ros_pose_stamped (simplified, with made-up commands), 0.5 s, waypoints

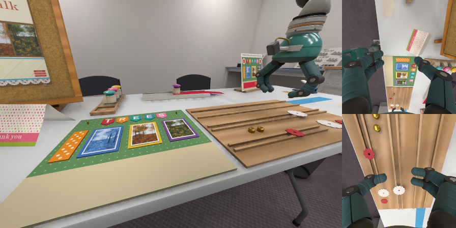R 425 -409 845, 0 1 -100, 100 1 0, 47, tips 0 -33 131, 12 31 131, -12 31 131. L 399 294 1045, 1 0 -100, 100 0 1, 67, tips 0 43 146, 12 -41 146, -12 -41 146. Base. Head -14 24. Camera 183 -23 929, 89 -23 -41, -25 -97 0
right_pose: {position: {x: 0.4252, y: -0.4092, z: 0.8451}, orientation: {x: -0.704, y: -0.710, z: -0.003, w: 0.003}}
right_gripper: {position: 0.0473}
right_thumb: {thumb_x: 0.0000, thumb_y: -0.0331, thumb_z: 0.1311}
right_index: {index_x: 0.0115, index_y: 0.0314, index_z: 0.1311}
right_middle: {middle_x: -0.0115, middle_y: 0.0314, middle_z: 0.1310}
left_pose: {position: {x: 0.3987, y: 0.2945, z: 1.0446}, orientation: {x: 0.708, y: 0.706, z: 0.002, w: 0.002}}
left_gripper: {position: 0.0670}
left_thumb: {thumb_x: 0.0000, thumb_y: 0.0427, thumb_z: 0.1457}
left_index: {index_x: 0.0115, index_y: -0.0413, index_z: 0.1463}
left_middle: {middle_x: -0.0115, middle_y: -0.0413, middle_z: 0.1464}
base: {forward: 0.0000, left: 0.0000, turn_left: 0.000}
head: {pan: -0.250, tilt: 0.419}

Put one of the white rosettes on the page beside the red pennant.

right_pose: {position: {x: 0.4191, y: -0.5182, z: 0.8036}, orientation: {x: -0.704, y: -0.710, z: 0.001, w: 0.003}}
right_gripper: {position: 0.0458}
right_thumb: {thumb_x: 0.0000, thumb_y: -0.0326, thumb_z: 0.1304}
right_index: {index_x: 0.0115, index_y: 0.0313, index_z: 0.1300}
right_middle: {middle_x: -0.0115, middle_y: 0.0312, middle_z: 0.1300}
left_pose: {position: {x: 0.3989, y: 0.2945, z: 1.0447}, orientation: {x: 0.708, y: 0.707, z: 0.000, w: -0.001}}
left_gripper: {position: 0.0675}
left_thumb: {thumb_x: 0.0000, thumb_y: 0.0431, thumb_z: 0.1456}
left_index: {index_x: 0.0115, index_y: -0.0417, index_z: 0.1463}
left_middle: {middle_x: -0.0115, middle_y: -0.0416, middle_z: 0.1464}
base: {forward: -0.0003, left: 0.0003, turn_left: 0.000}
